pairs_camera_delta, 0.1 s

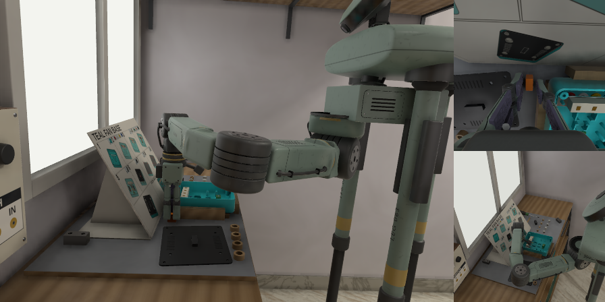R -156 172 870, -6 98 18, -7 -18 98, 24. Base. Camera 1144, 6 -98 -19

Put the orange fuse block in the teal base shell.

position x=-1 y=+0 z=+0 grip=-17 | base forward=+0 left=+0 turn_left=+0.0
